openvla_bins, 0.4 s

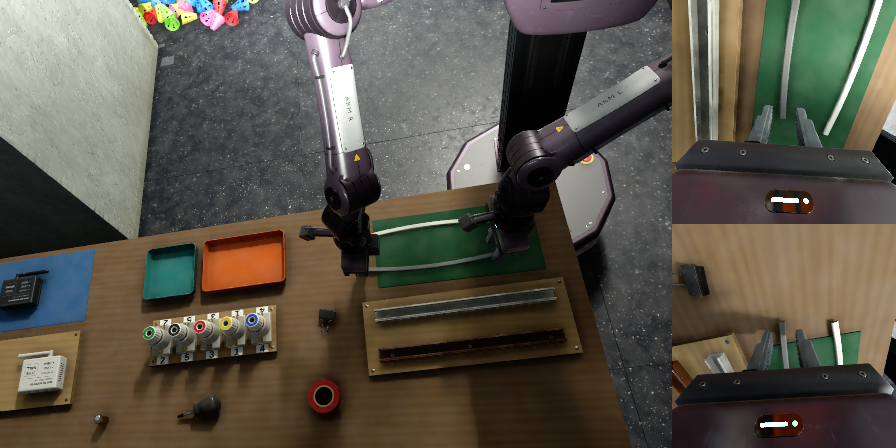R 57 83 1169, 19 44 88, 5 -90 44, 31. L 321 47 1127, 3 47 88, -15 -87 47, 31. Camera 1909, -19 -44 -88

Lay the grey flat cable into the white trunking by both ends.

130 134 138 128 128 128 50 129 134 138 127 127 129 50
